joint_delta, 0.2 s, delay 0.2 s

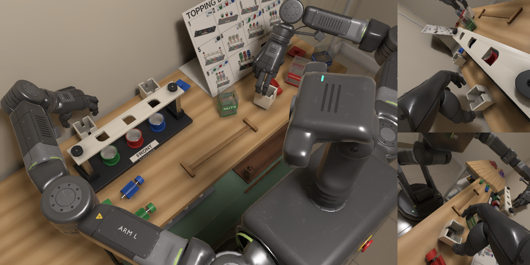R joints 104 70 -94 97 129 -86 -79, 408 -309 106, 0 0 -100, -26 96 0, 68, tips 15 5 124, 24 88 125, 7 88 125, -10 40 66, -22 39 59. L joints 100 28 -91 39 127 -76 -90, 670 217 111, 26 0 -97, 4 100 1, 68, tips 15 -5 124, 24 -88 125, 6 -88 125, -10 -40 66, -21 -39 59. Torso joints 229. Base. Camera -15 331 905, 43 -36 -83, -65 -76 -1

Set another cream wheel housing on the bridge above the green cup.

R465503493503485530477499t500502500i500499500m500499500r500500499l500500500 L500500500500500500500499t500500500i500500500m500500500r500500500l500500500 B500500500
